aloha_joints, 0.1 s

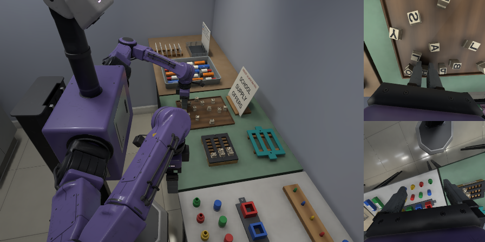R joints 146 67 63 142 86 111 -146, 298 -199 236, 0 0 -100, 0 100 0, 94. L joints 135 98 32 128 -72 -100 -121, 363 377 28, 1 0 -100, -10 -100 0, 17. Torso joints 753. Base. Camera 307 -588 819, 3 73 -69, 100 -3 1
[2.356, 1.713, 0.559, 2.231, -1.263, -1.743, -2.120, 0.18, 2.545, 1.174, 1.102, 2.471, 1.506, 1.932, -2.555, 1.00, 0.753, 0.000, 0.000, 0.000]

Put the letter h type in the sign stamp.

[2.361, 1.723, 0.582, 2.240, -1.236, -1.780, -2.104, 0.12, 2.545, 1.174, 1.102, 2.471, 1.506, 1.933, -2.555, 1.00, 0.753, 0.000, 0.000, 0.000]
